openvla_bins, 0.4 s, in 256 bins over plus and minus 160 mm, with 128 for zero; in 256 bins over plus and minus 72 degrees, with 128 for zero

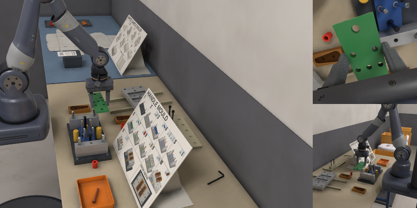R -251 -2 1494, -8 86 50, -93 12 -35, 58. Base. Camera 899, 7 -87 -49

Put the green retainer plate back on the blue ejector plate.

110 165 66 128 131 129 111 128 128 128
